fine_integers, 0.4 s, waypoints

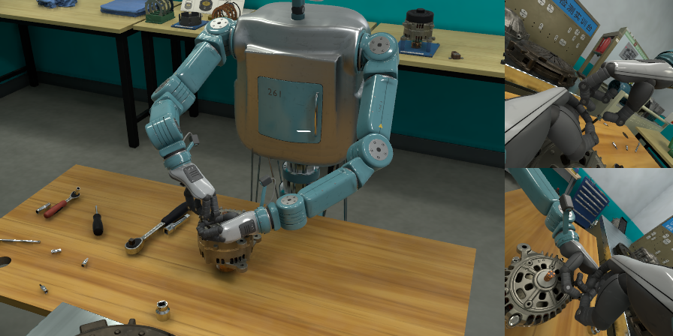R 643 -39 182, 0 0 -100, 42 91 0, 10, tips 17 28 107, 18 62 108, 7 44 69. L 642 -50 158, -3 -98 -21, -100 3 0, 0, tips 17 -38 105, 19 -51 107, 6 -44 63. Base. Camera 1671 512 958, -81 -33 -48, -38 93 -1
64345,-3913,18160,6767,30671,-15,964,1716,2820,10676,1810,6167,10800,673,4402,6861,64186,-5001,15786,13364,-13747,10841,0,1731,-3795,10499,1932,-5072,10723,631,-4445,6263,0,0,0

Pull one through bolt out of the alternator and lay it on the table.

64353,-3931,18160,6770,30669,-21,557,1816,3220,10676,1810,6212,10801,573,4302,7361,64195,-4977,15789,13294,-13800,10785,0,1879,-4693,10027,2131,-4172,10123,630,-4447,6253,-9,-5,-3
